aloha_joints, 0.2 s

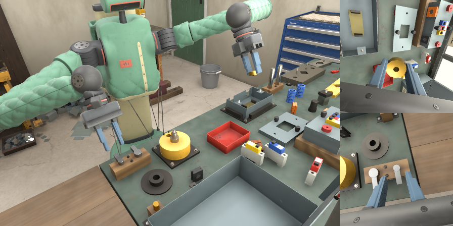R joints 75 52 -58 114 -114 89 42, 808 -250 96, 52 11 -85, 22 -98 0, 36. L joints 122 57 -104 114 -97 80 150, 773 298 201, 51 5 -86, 86 4 51, 35. Torso joints 466. Base. Camera 1376 -282 539, -78 31 -54, 40 91 -6
[2.126, 1.001, -1.814, 1.995, -1.692, 1.395, 2.623, 0.31, 1.303, 0.910, -1.004, 1.986, -1.984, 1.547, 0.727, 0.33, 0.466, 0.000, 0.000, 0.000]

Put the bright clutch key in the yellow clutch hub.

[2.126, 1.001, -1.814, 1.995, -1.692, 1.395, 2.623, 0.23, 1.286, 0.913, -1.011, 1.993, -2.002, 1.537, 0.739, 0.33, 0.466, 0.000, 0.000, 0.000]
